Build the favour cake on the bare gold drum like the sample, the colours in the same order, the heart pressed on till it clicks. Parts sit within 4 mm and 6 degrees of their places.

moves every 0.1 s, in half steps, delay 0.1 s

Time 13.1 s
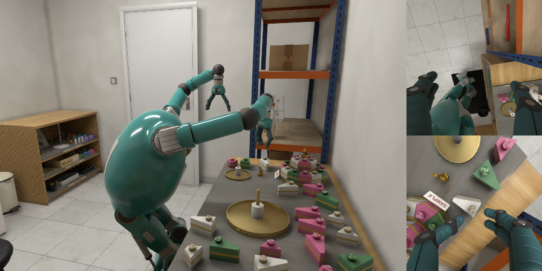C515 R582603586500600500454500589035t500473645i512526647m488526647e547555520 L524564660500600500589500454126t500575645i512426647m488426647e467539698

B519489505
B511494503
hold
hold
hold
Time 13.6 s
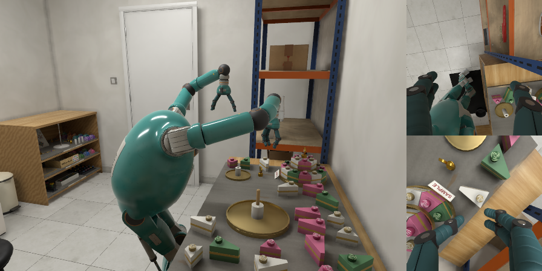C515 R589603585500600500453500588035t500473645i512526647m488526647e557555518 L531564658500600500590500455126t500575645i512426647m488426647e475539695

hold
hold
R497514500
R489526500
R482542502
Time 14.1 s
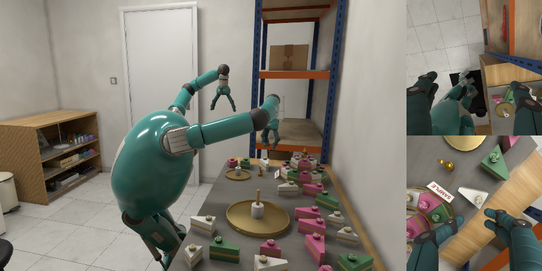C515 R588604585500600500453500588035t500473645i512526647m488526647e557555518 L530564658501600500590500455126t500575645i512426647m488426647e475539695

R476550502
R479546502
R486534503500498500500
R493518502
R497506500
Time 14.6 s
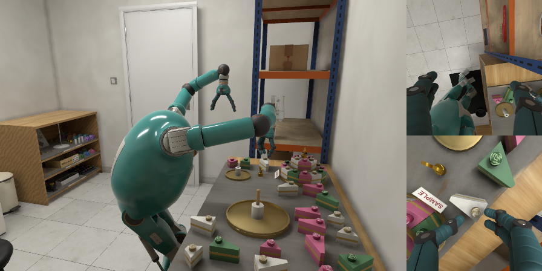C515 R583615586500600500452500588035t500473645i512526647m488526647e558561515 L530564658501600500590500455126t500575645i512426647m488426647e475539695

hold
hold
R500514500t500508500i500492500m500492500
R497528500t500511500i500488500m500488500
R499528499t500511500i500488500m500488500
R500518500t500501500i500499500m500499500
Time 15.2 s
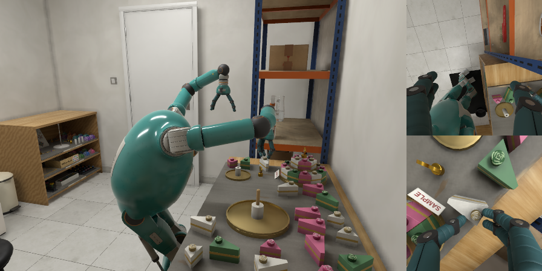C515 R583618585500600500452500588023t500479645i512520647m488520647e558563515 L530564658501600500590500455126t500575645i512426647m488426647e475539695

R500510500t500505499i500496499m500496499
R500506500t500502500i500499500m500499500
Rt500503499i500497499m500497499
Rt500506498i500495498m500495498
Rt500508497i500493498m500493498
hold
R500502500
R500498500
R500482500e497482500
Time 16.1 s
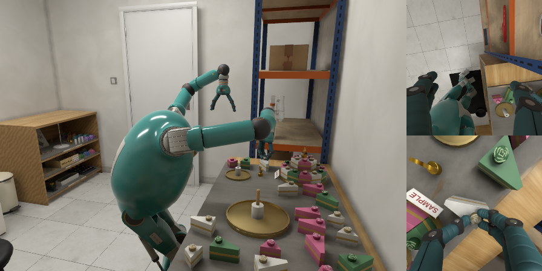C515 R583620585500600500452500588011t500485645i512513646m488513646e559564515 L530564658501600500590500455126t500575645i512426647m488426647e475539695

R499462499
R494440489
R489434474500498500500
R481448447500496500500
R470470423500494500500
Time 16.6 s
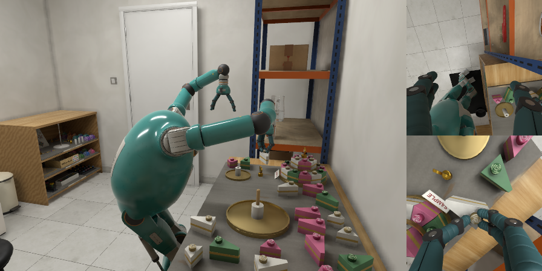C515 R581608581500600500451500587011t500485645i512513646m488513646e558558512 L530564658501600500590500455126t500575645i512426647m488426647e475539695

R462486399500492500500e486486394
R456496386499490501500
R455500379499490501500
R453502377499490501500
R453502377499490501500
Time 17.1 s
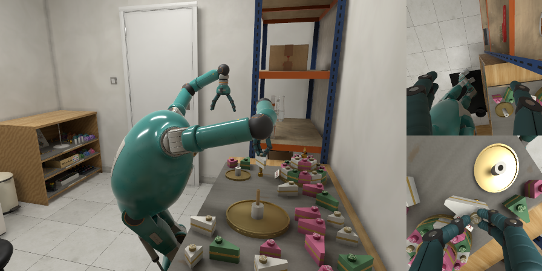C515 R570605552501600500444500583011t500485645i512513646m488513646e553555483 L530564658501600500590500455126t500575645i512426647m488426647e475539695

R453500377500490503500e429494385
R453500377500488503500e415492388
R452500376499488501500e401490395
R453502377499490501500
R453500377500490500500
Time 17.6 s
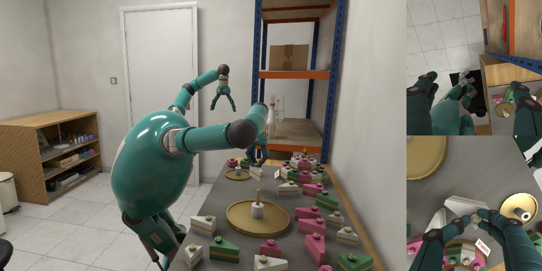C515 R557605518500600500436500577011t500485645i512513646m488513646e532554452 L530564658501600500590500455126t500575645i512426647m488426647e475539695

R455506379499490501500
R455512381499490501500
R461524392497492500500
R466532411497494500500
R477530437500494500500
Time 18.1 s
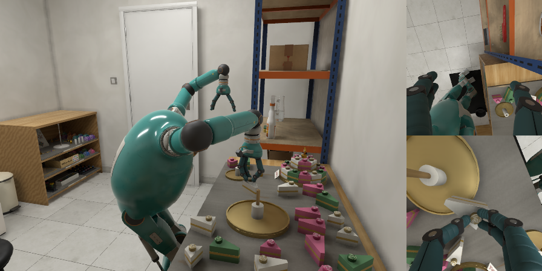C515 R546609487500600500430500571011t500485645i512513646m488513646e496551434 L530564658501600500590500455126t500575645i512426647m488426647e475539695

R487524464e459502494
R495514485
R498504496
hold
hold
R498504496499498501500
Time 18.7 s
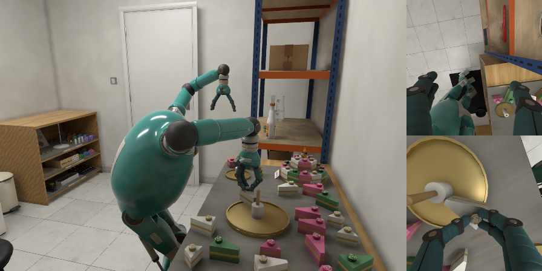C515 R543613480500600501428500570011t500485645i512513646m488513646e485550433 L530564658501600500590500455126t500575645i512426647m488426647e475539695

R498508493
R501508493
R501508496
R500510497
R499512499
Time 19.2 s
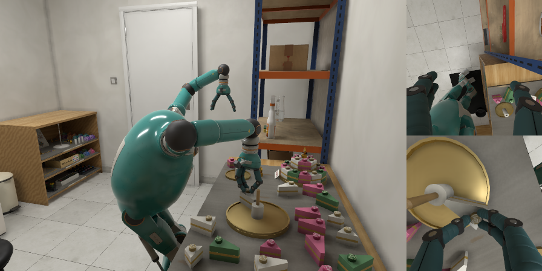C515 R543615479499600500428500569011t500485645i512513646m488513646e485550433 L530564658501600500590500455126t500575645i512426647m488426647e475539695

R500510500
R500508500
hold
hold
Rt500505498i500496498m500496498
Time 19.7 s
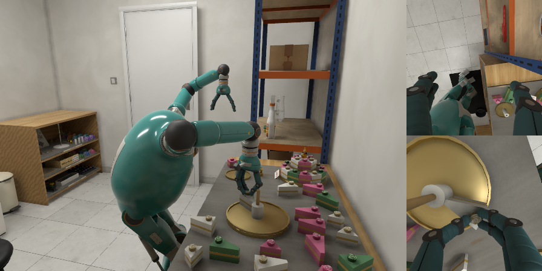C515 R543617479500600500428500569013t500484645i512514646m488514646e485550433 L530564658501600500590500455126t500575645i512426647m488426647e475539695

Rt500502500i500499500m500499500
Rt500499500i500501500m500501500
R500500500t500498500i500502500m500502500
Rt500496500i500504500m500504500
R500496500t500496500i500505500m500505500
R500488500t500489500i500512500m500512500
R500480503t500491500i500509500m500509500
R502476513500504500500t500494500
R504476525500508500500
